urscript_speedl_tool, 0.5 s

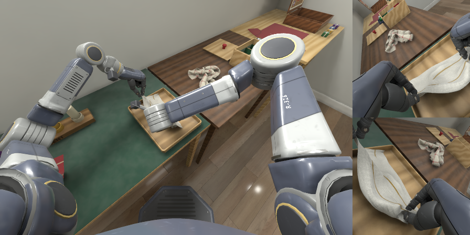R -34 500 326, -10 99 6, 42 -1 91, 0, tips 14 37 125, 17 52 126, 6 45 62, -10 43 56, -22 42 51. L -161 437 441, 6 99 -9, -84 0 -54, 0, tips 16 -37 125, 17 -50 125, 6 -45 63, -10 -43 56, -22 -42 51. Base. Head 0 55. Camera 554, 0 82 57, 100 0 0

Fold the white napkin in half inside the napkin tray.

speedl(in_tool([0.001, -0.004, -0.021, -0.01, 0.00, 0.08]), a=5) # right
rq_move(255) # right
set_thumb([0.000, 0.000, 0.000]) # right
set_index([0.000, 0.000, 0.000]) # right
set_middle([0.000, 0.000, 0.000]) # right
set_ring([0.000, 0.000, 0.000]) # right
set_little([0.000, 0.000, 0.000]) # right
speedl(in_tool([0.001, 0.007, -0.010, 0.00, 0.00, 0.00]), a=5) # left
rq_move(255) # left
set_thumb([0.000, 0.000, 0.000]) # left
set_index([0.000, 0.000, 0.000]) # left
set_middle([0.000, 0.000, 0.000]) # left
set_ring([0.000, 0.000, 0.000]) # left
set_little([0.000, 0.000, 0.000]) # left
set_base([0.000, 0.000, 0.000])
set_head([0.00, 0.00])
